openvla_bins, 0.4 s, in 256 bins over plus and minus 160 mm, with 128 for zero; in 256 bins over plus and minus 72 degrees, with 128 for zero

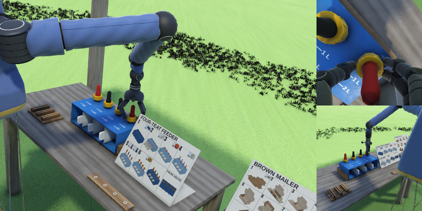R -153 68 1938, -14 89 43, 99 14 3, 57, tips 0 -40 177, 15 39 178, -15 39 178. Base. Camera 1093, 14 -89 -43

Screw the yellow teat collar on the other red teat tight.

128 127 128 128 128 128 60 128 132 128 128 125 128 128 122 128 128 128 128
